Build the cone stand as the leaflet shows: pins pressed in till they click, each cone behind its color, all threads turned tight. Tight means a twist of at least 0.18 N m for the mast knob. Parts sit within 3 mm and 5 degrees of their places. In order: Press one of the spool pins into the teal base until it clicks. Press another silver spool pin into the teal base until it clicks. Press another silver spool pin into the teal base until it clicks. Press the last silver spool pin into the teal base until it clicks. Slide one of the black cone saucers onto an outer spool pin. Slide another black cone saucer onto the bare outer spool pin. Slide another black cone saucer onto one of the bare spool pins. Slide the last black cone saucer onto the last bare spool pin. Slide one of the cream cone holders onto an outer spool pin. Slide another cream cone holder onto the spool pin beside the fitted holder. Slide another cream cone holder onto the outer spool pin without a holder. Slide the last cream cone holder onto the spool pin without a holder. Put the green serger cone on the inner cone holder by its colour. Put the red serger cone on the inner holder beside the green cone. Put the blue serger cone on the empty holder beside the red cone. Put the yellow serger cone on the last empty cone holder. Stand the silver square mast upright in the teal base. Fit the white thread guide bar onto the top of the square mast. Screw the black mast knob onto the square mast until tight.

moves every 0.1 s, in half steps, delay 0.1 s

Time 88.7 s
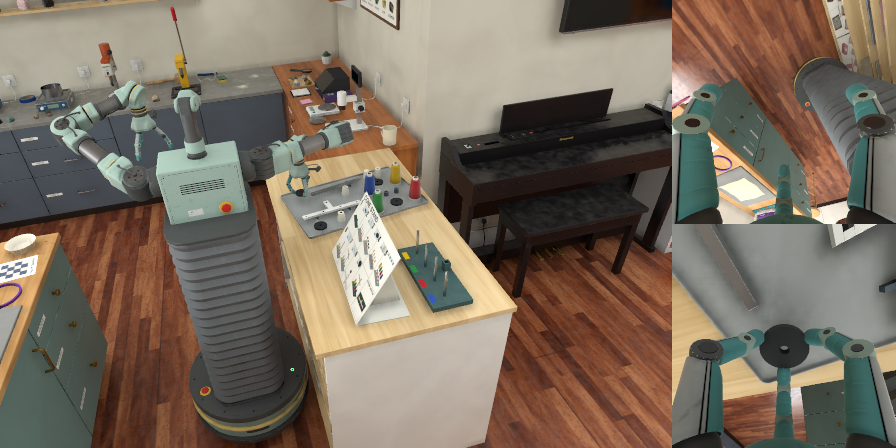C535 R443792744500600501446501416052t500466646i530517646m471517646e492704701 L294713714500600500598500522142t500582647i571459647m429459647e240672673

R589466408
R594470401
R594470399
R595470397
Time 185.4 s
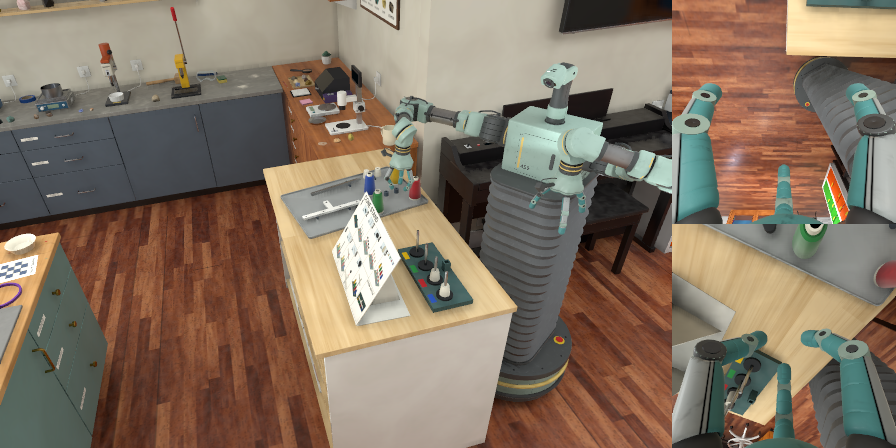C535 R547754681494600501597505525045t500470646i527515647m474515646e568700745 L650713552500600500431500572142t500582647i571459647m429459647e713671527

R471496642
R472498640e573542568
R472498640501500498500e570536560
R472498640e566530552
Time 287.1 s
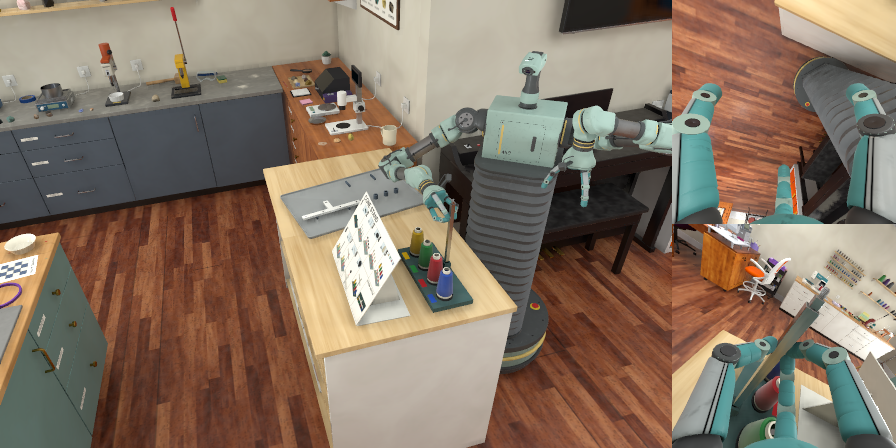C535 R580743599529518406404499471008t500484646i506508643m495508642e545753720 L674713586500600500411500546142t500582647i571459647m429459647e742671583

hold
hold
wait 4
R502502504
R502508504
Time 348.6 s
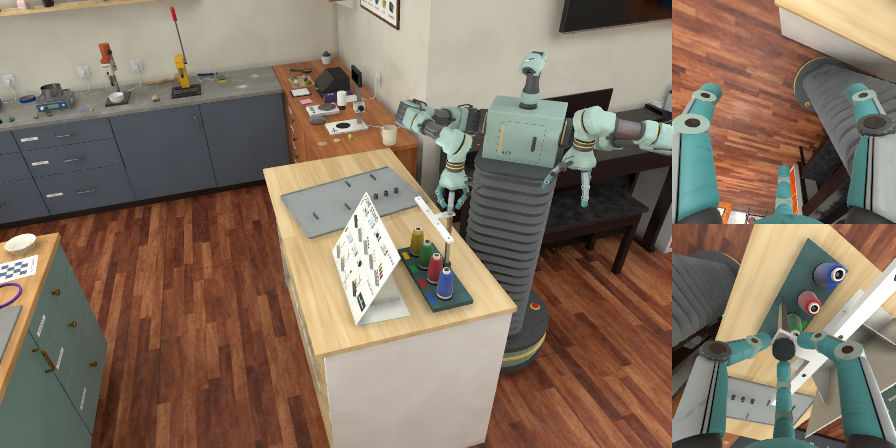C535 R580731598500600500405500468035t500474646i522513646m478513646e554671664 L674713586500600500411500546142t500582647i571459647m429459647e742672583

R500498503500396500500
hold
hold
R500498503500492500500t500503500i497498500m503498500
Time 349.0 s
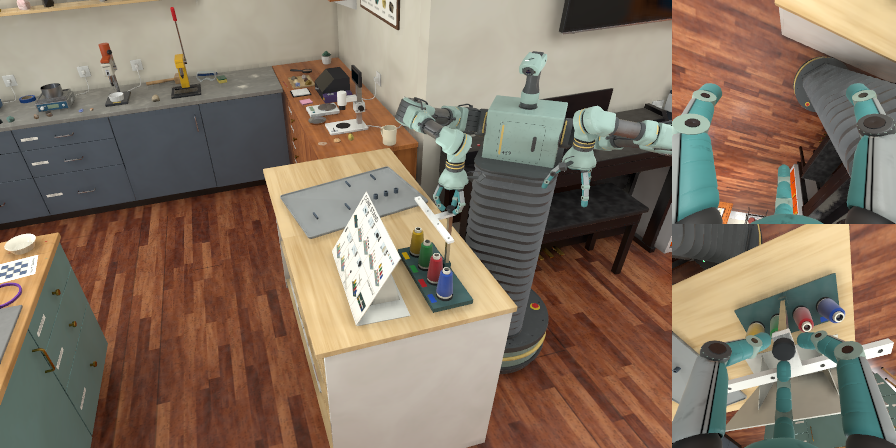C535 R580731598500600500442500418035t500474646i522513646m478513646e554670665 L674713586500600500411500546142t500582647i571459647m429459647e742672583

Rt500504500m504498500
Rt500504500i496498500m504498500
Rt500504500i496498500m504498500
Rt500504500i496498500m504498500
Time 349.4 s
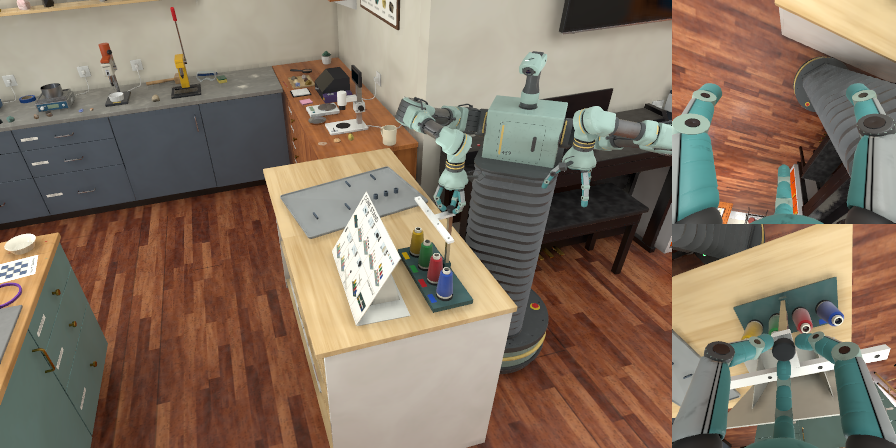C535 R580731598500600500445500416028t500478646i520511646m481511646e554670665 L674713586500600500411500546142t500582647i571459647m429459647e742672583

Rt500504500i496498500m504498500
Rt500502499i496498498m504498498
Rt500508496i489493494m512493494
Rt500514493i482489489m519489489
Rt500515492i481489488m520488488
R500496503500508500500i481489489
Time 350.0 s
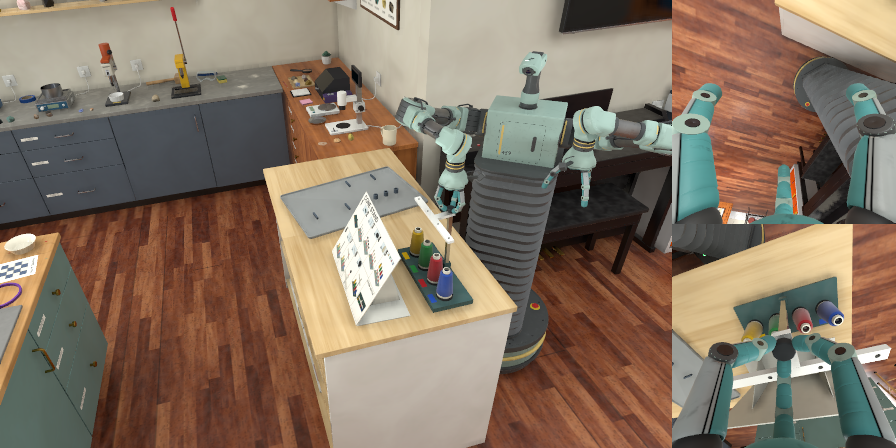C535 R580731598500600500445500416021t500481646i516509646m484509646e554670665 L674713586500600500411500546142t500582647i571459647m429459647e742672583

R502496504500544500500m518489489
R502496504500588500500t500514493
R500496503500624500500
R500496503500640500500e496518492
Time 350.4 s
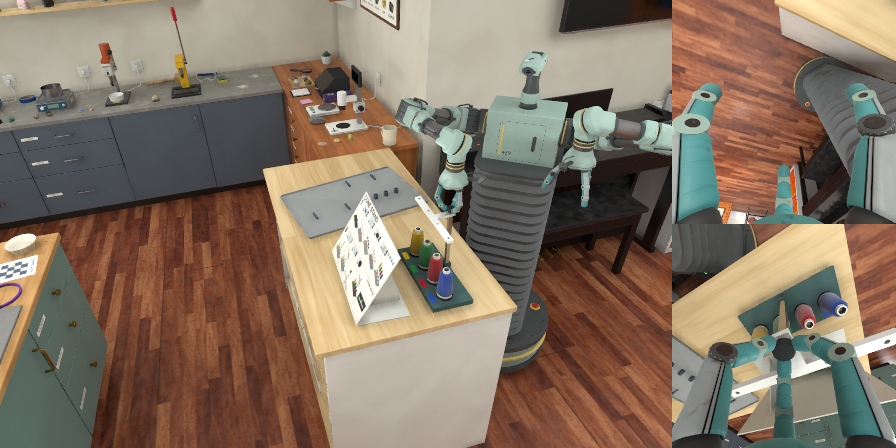C535 R580731598500600500424500435021t500481646i516509646m484509646e554670665 L674713586500600500411500546142t500582647i571459647m429459647e742672583

R500496503500646500500
R500496503499648502500
R500496503499650502500
R500496503497650500500
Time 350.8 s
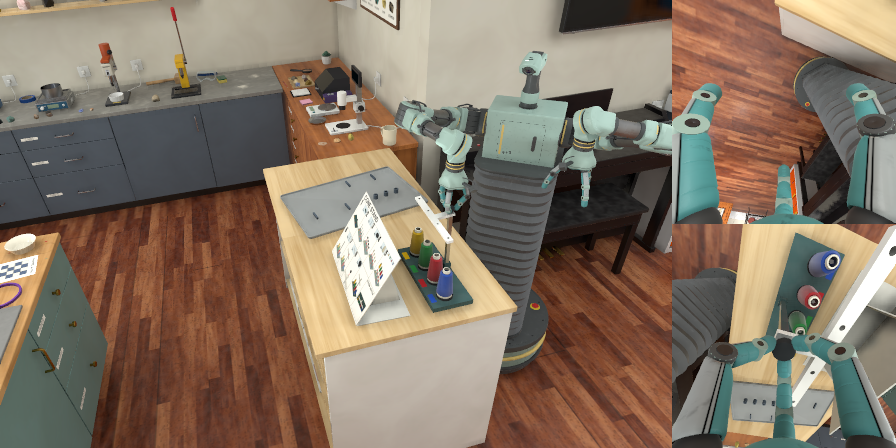C535 R580731598500600500400500508021t500481646i516509646m484509646e553672664 L674713586500600500411500546142t500582647i571459647m429459647e742671583

R500496503497650500500
R500496503498650499500
R502496504500650500500
R500496503500650500500
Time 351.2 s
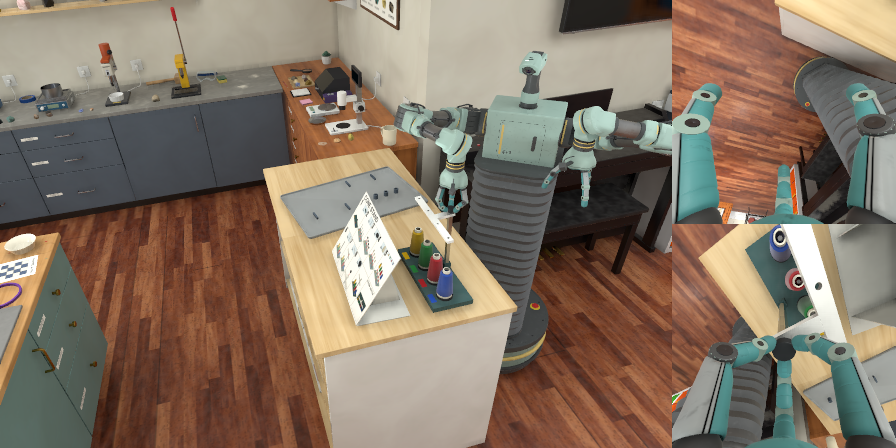C535 R580731598500600500438500579021t500481646i517509646m485510646e552674664 L674713586500600500411500546142t500582647i571459647m429459647e742671583

R500496503500648500500
R500496503499648502500
R500496503499648502500i481490489m517488489e498528490
R500496503499650502500
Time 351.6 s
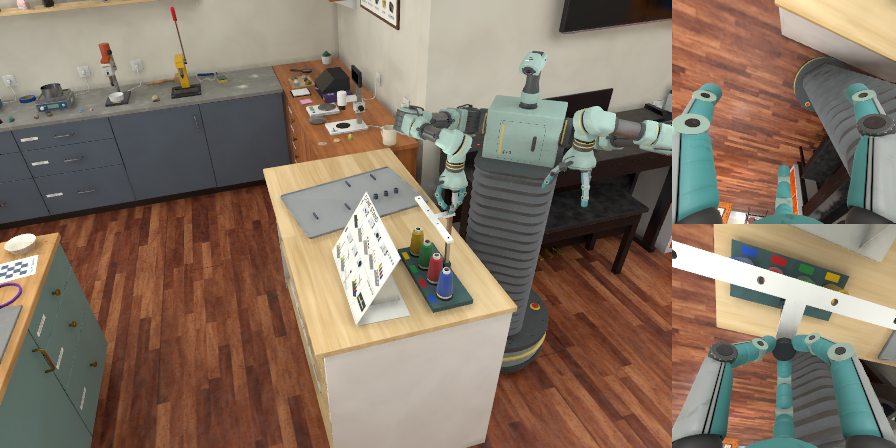C535 R580731598500600500515500599021t500481646i517509646m485509646e552677663 L674713586500600500411500546142t500582647i571459647m429459647e742671583

R500496503498650499500
R500496503498650499500
R500496503500650500500
R502496504500650500500
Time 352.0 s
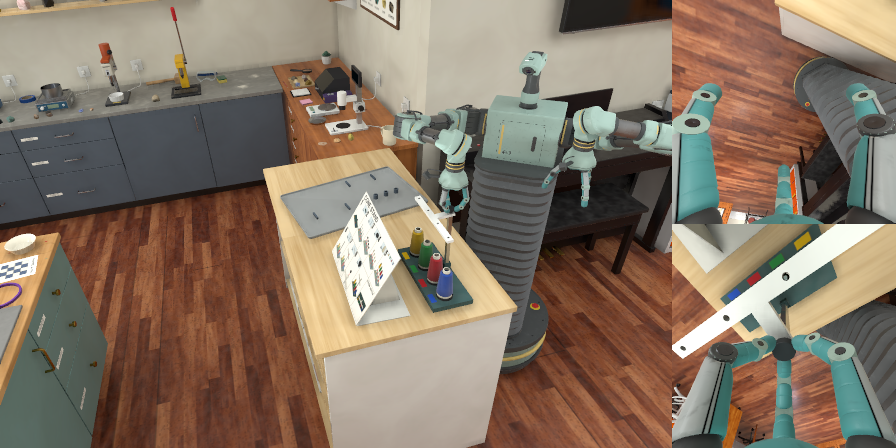C535 R580731598500600500583500556021t500481646i517509646m485509646e551681662 L674713586500600500411500546142t500582647i571459647m429459647e742672583

R500496503500648500500
R500496503499648502500
R500496503500648500500
R502498504500650500500
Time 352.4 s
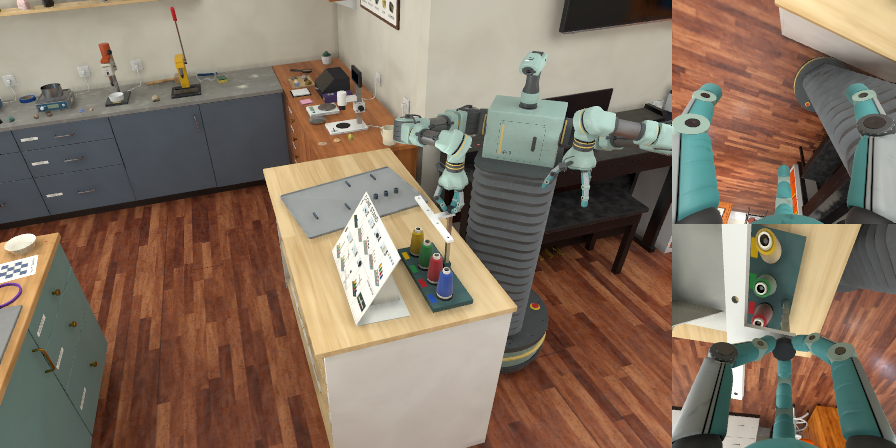C535 R580731598500600500598500478021t500481646i517509646m485509646e550685662 L674713586500600500411500546142t500582647i571459647m429459647e742671583

R502496504500650500500
R500498503500650500500i481491489m516487489
R500496503500648500500
R500498503499642502500
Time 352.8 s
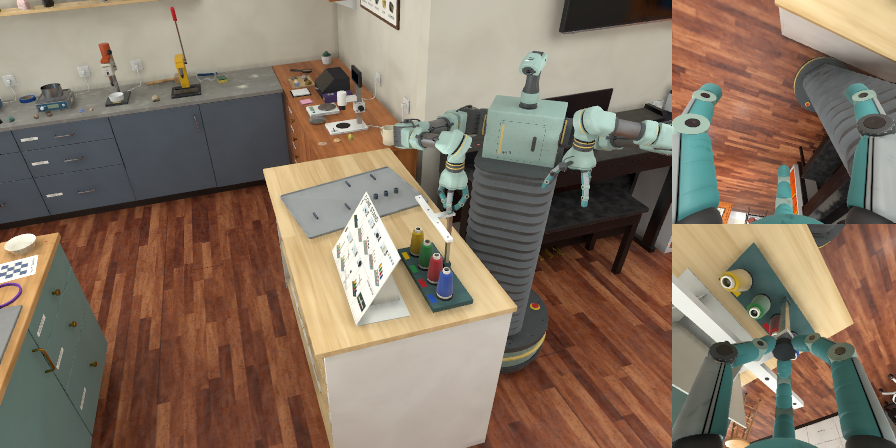C535 R580731598500600500550500414021t500481646i516509646m484509646e550689660 L674713586500600500411500546142t500582647i571459647m429459647e742671583

R500496503499604502500
hold
hold
R502496504500508500500
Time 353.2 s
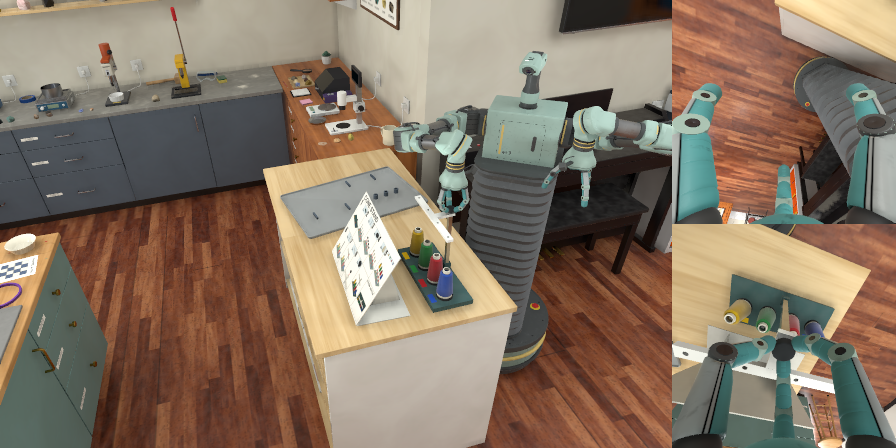C535 R580731598499600500499500400021t500481646i516509645m484509646e551692659 L674713586500600500411500546142t500582647i571459647m429459647e742672583

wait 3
Rt500511495i486493493m513491492
Rt500504499i495497498m505497498
Rt500499500i501500500m499500500
Rt500498500i502501500m498501500
Rt500497500i502502500m498501500
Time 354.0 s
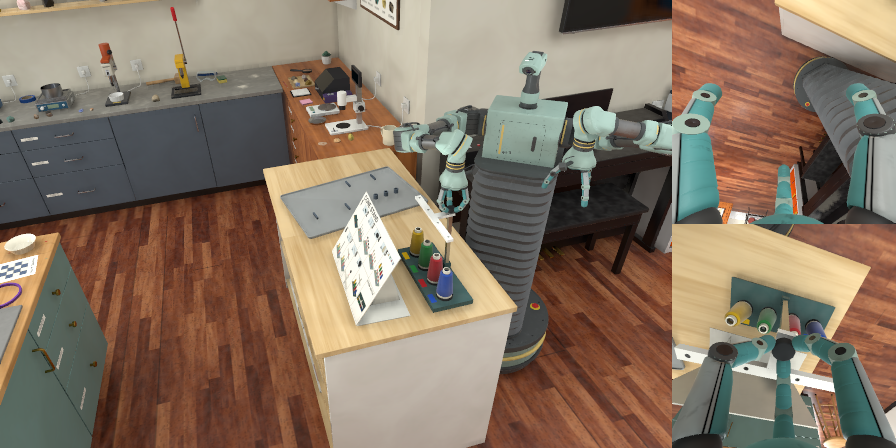C535 R580731599499600500497500400023t500480646i517510646m483509646e551692659 L674713586500600500411500546142t500582647i571459647m429459647e742672583

Rt500497500i503502500m497501500
R502498501i502501500
Rt500498500i502501500m497502500
Ri502501500
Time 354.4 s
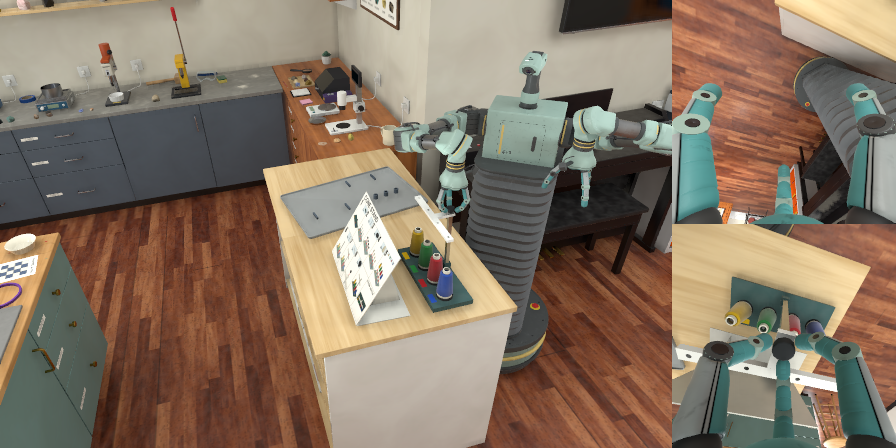C535 R580731598499600500497500400031t500476646i520512646m479511646e551692659 L674713586500600500411500546142t500582647i571459647m429459647e742672583

R500498503t500499500
R500498503498494499500t500499500m499501500
R500498503500458500500
R500498503500416500500e500492503
R500496503500382500500
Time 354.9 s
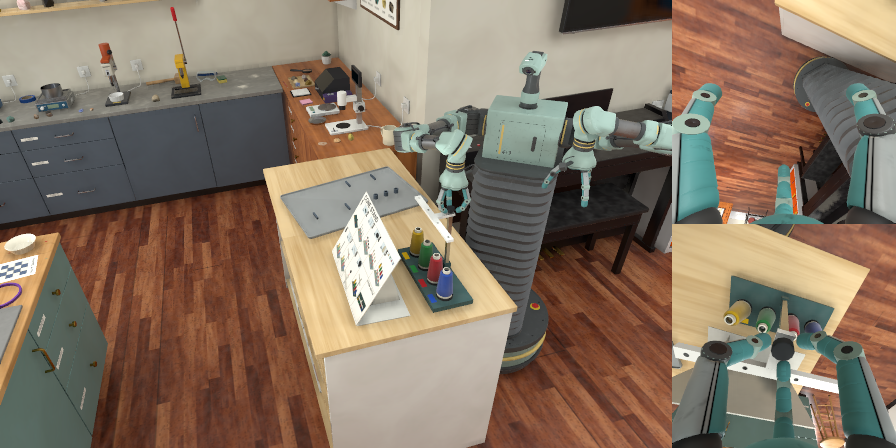C535 R580731598500600500502500400035t500475646i522513646m478512646e551692659 L674713586500600500411500546142t500582647i571459647m429459647e742672583

R500498503500368500500
R500498503500362500500
R500498503500360500500
R499498504500360500500
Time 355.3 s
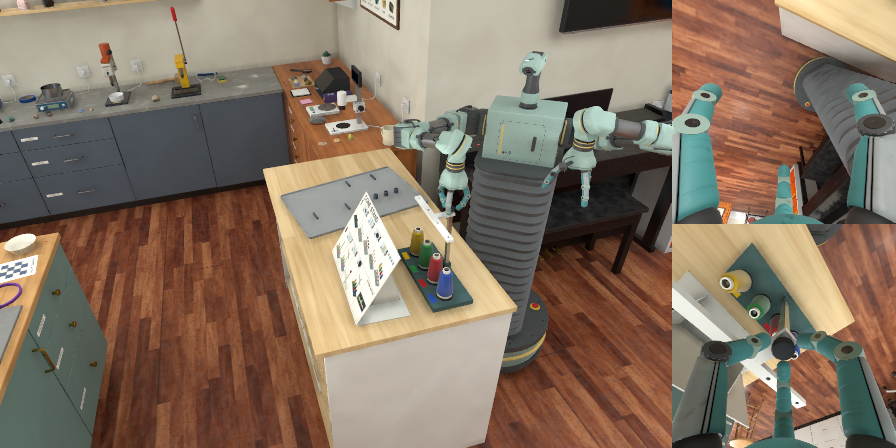C535 R580731598500600500564500423035t500474646i522513646m477513646e551689660 L674713586500600500411500546142t500582647i571459647m429459647e742672583

R500496503500360500500
R500496503500360500500
R500496503500360500500
R502498504500360500500
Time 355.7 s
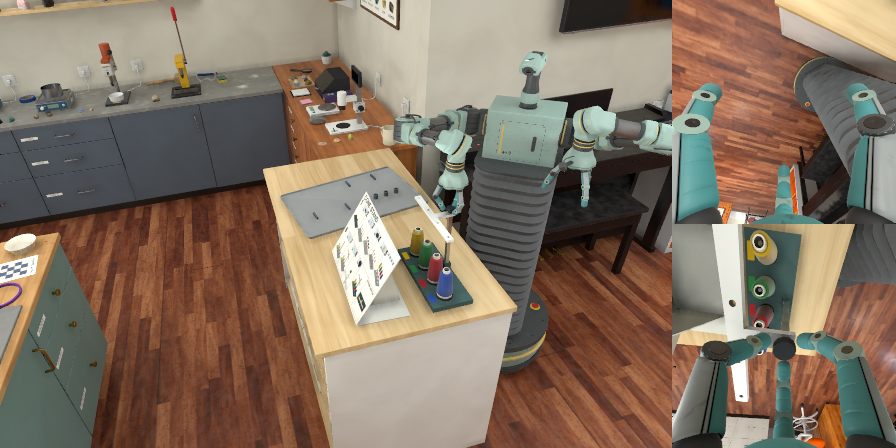C535 R580731598500600500599500490035t500474646i522513646m477513646e551684662 L674713586500600500411500546142t500582647i571459647m429459647e742672583

R502498504500360500500
R502498504500358500500
R500496503500358500500
R500498503500358500500
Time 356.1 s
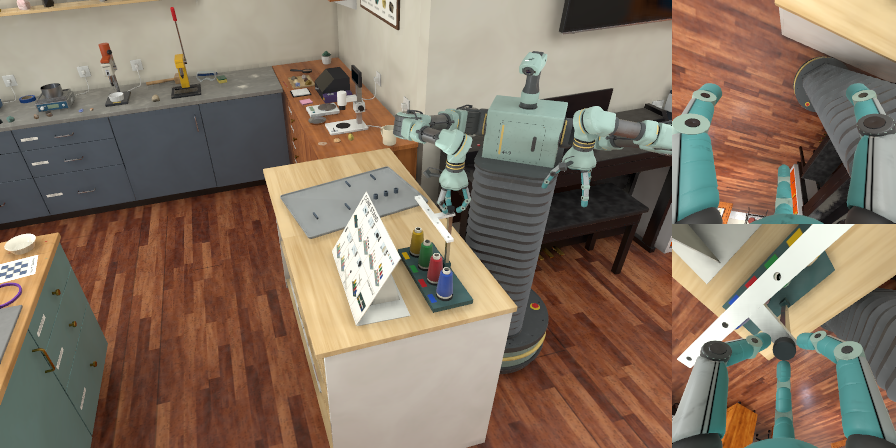C535 R580731598500600500578500562035t500474646i522513646m477513646e551680663 L674713586500600500411500546142t500582647i571459647m429459647e742672583

R500498503500360500500
R500498503500360500500
R500496503500360500500
R500496503499360502500
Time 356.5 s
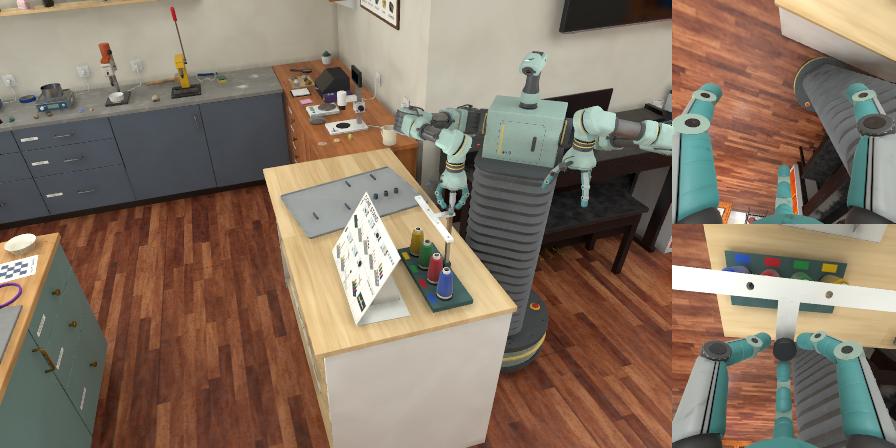C535 R580732598500600500512500599035t500474646i522513646m477513646e552677663 L674713586500600500411500546142t500582647i571459647m429459647e742672583

R500498503500360500500e505492497
R500498503500358500500
R500498503500358500500
R500498503500358500500
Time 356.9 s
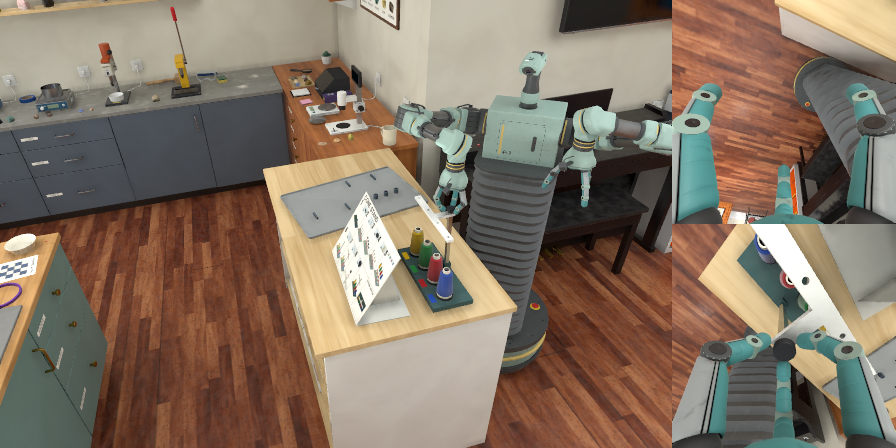C535 R580731598500600500439500579035t500474646i522513646m477513646e552675664 L674713586500600500411500546142t500582647i571459647m429459647e742671583

R502498504500360500500
R502496504500360500500
R500496503500366500500
R500498503500402500500
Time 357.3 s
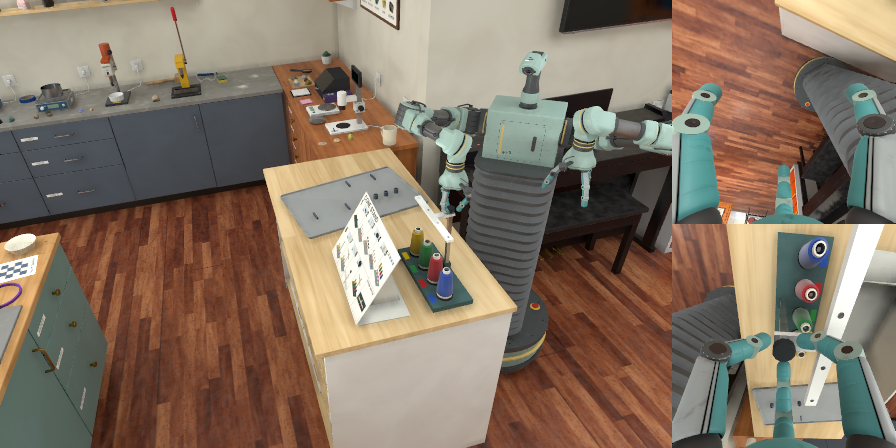C535 R580731598500600500401500514035t500474646i522513646m477513646e553672664 L674713586500600500411500546142t500582647i571459647m429459647e742672583

R500498503500444500500
R500498503
Rt500504500i498498500m504499500
Ri497498500m504498500
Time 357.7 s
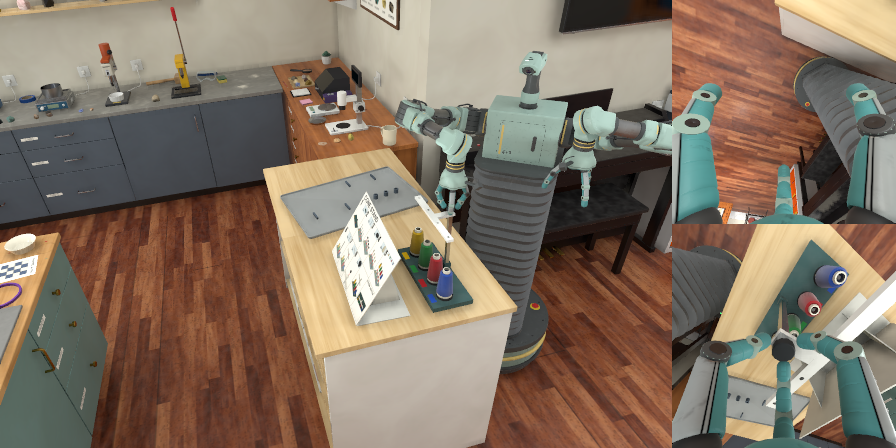C535 R580731598500600500404500472035t500474646i522513646m477513646e553671664 L674713586500600500411500546142t500582647i571459647m429459647e742672583

Rt500505500i497498501m504498500
Rt500505500i497498500m504498500
Rt500504500i496498500m504498500
Rt500499500i496498500m500499500
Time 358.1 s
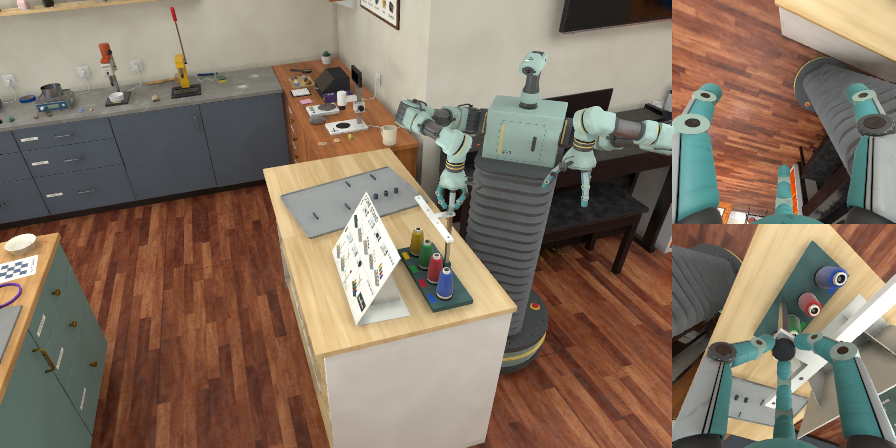C535 R580731598500600500404500471026t500480647i519511647m482511647e553671664 L674713586500600500411500546142t500582647i571459647m429459647e742672583

Rt500503499i497499499m503497499
Rt500510496i490494495m511493494
Rt500513494i487492492m516491491
Rm515492492
R500498503500506500500
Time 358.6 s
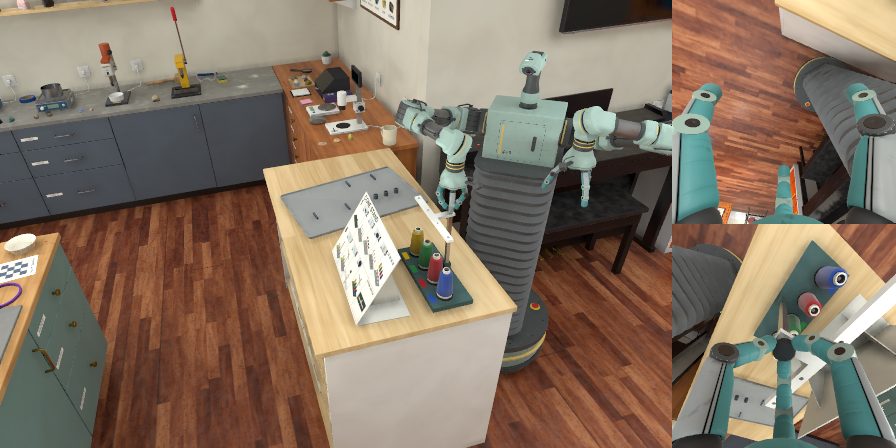C535 R580731598500600500404500471021t500482646i516509646m483510646e553671664 L674713586500600500411500546142t500582647i571459647m429459647e742672583

R500496503500542500500t500511495
R500496503500584500500m514491493
R500496503499616502500
R500498503499632502500
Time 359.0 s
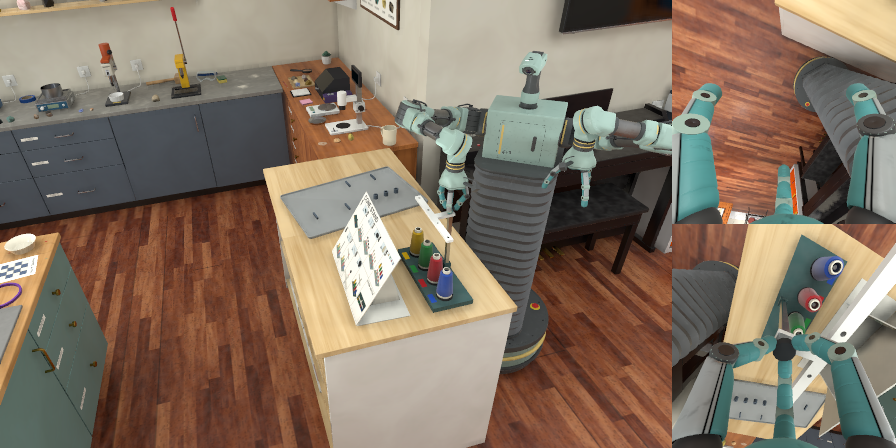C535 R580731598500600500400500497021t500482646i517509646m484511646e553672664 L674713586500600500411500546142t500582647i571459647m429459647e742672583

R500498503499638502500
R502498504498640499500
R500496503498640499500t500512495i484493492m514489492e495524493
R500496503498640499500t500514493i482492490m516488490
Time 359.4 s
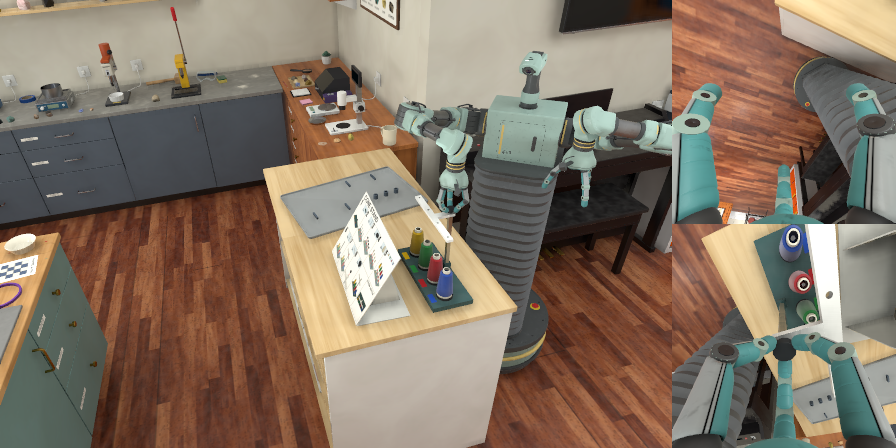C535 R580732598500600500425500566021t500482646i517509646m484511646e553673664 L674713586500600500411500546142t500582647i571459647m429459647e742671583

R500498503500640500500t500516492i480490489m518487489
R500496503500640500500
R500496503500640500500
R500496503499640502500m518487489
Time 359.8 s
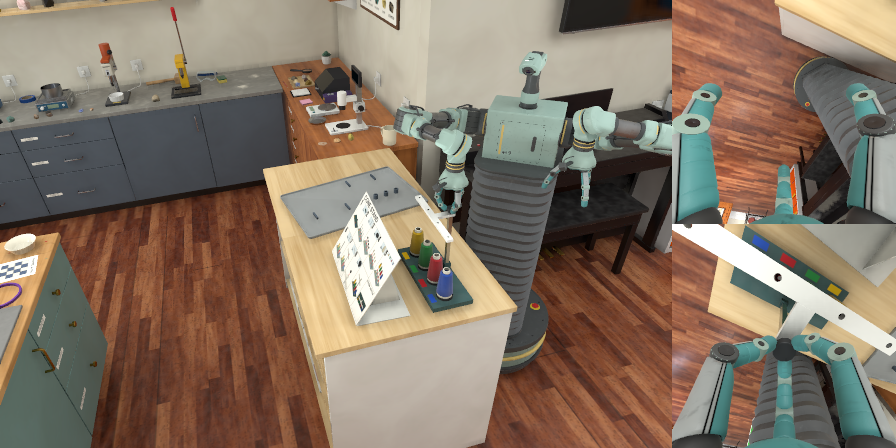C535 R580732598500600500492500600021t500482646i516509646m484510646e552677663 L674713586500600500411500546142t500582647i571459647m429459647e742672583

R500496503499640502500t500513494i484492491m515488491
R500498503499640502500t500512495i486493493m513489493
R500498503500640500500t500511495i487494493m512490493
R500496503500640500500
